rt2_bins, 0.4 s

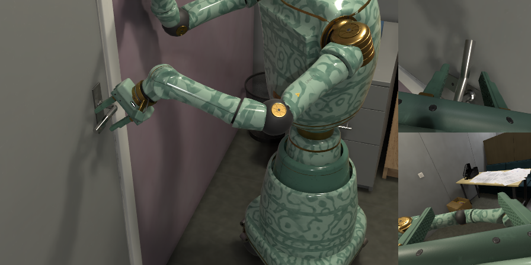R 473 31 1325, -4 100 -7, 99 3 -10, 110. L 731 72 1025, 66 -45 -60, 43 -43 79, 52. Camera 1088 1482 2009, -33 -74 -59, -91 42 -3

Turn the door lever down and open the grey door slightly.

0 128 128 128 128 128 128 0 135 123 122 128 129 127 134
